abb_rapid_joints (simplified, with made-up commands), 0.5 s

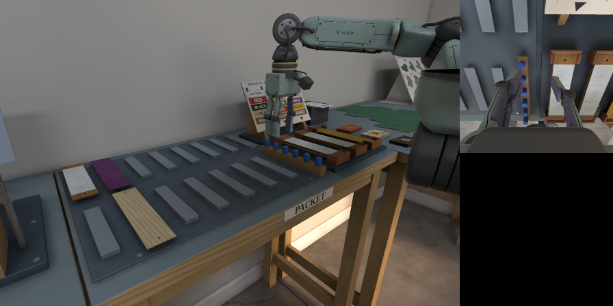R joints 75 111 -74 115 -64 95 -136, 625 -85 68, 0 0 -100, 1 -100 0, 53. Torso joints 586. Base. Camera 151 440 260, 75 -55 -36, -59 -80 -1
MoveAbsJ [74.6,111.4,-74.4,114.9,-64.1,94.6,-136.4], v10, fine, tool0;
g_MoveTo 53.4;
Set_torso [585.7];
Set_base [0.0,0.0,0.0];

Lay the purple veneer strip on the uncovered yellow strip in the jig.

MoveAbsJ [53.8,111.9,-77.3,108.9,-65.1,94.0,-122.1], v300, fine, tool0;
Set_base [-0.1,0.2,0.0];
